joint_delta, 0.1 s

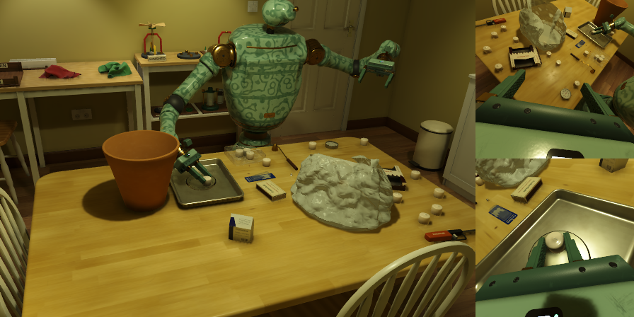R joints 21 49 -4 68 -95 69 -96, 552 -446 34, 62 57 -54, 68 -73 1, 35. L joints -12 67 50 118 -93 95 -65, 408 380 320, 46 -67 -58, -82 -58 1, 110. Torso joints 267. Base. Camera 1925 -863 810, -84 33 -43, 35 94 4

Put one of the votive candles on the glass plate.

R498501501502500499502511 B500500500
